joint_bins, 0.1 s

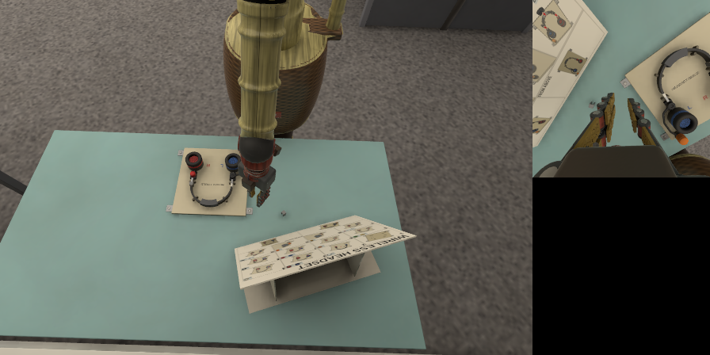R joints 5 18 50 91 -1 20 30, 511 -43 100, 0 -1 -100, -56 -83 1, 26. Torso joints 367. Base. Camera 859 -20 887, -47 1 -88, -3 100 2

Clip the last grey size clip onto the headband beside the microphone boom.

118 129 128 127 128 129 111 49 127 128 128 128
